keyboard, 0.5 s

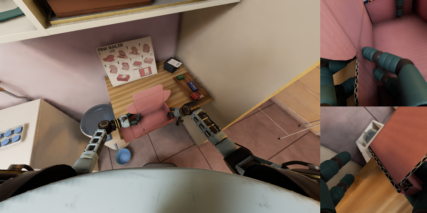R 104 692 352, -29 93 24, -87 -36 34, 64, tips 19 -38 131, 19 42 130, -19 39 131, -19 -38 131. L -140 664 337, 84 26 48, 39 31 -86, 0, tips 19 -8 125, 19 -22 129, -19 -8 128, -19 6 129. Base. Head 0 58. Camera 1557, 0 85 53, 100 0 0

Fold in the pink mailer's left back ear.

R> a3 r14 s9 k4 e10 x22 index 0 -3 0 L> a2 r3 w4 k6 l5 thumb 1 9 5 index -1 -23 8 middle -1 -26 15 ring 0 28 17
